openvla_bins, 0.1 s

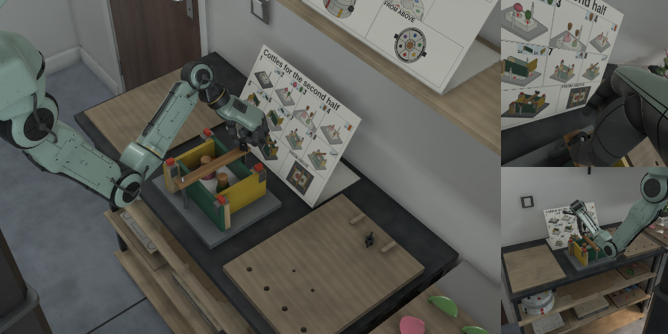R -5 -73 1825, 4 69 72, 98 13 -18, 29, tips 15 23 148, 20 90 150, 8 52 89, -13 48 79. Camera 1434, 0 -69 -73

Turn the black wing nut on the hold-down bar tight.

135 128 127 128 128 128 70 129 127 129 128 128 128 128 128 128 128 128 128
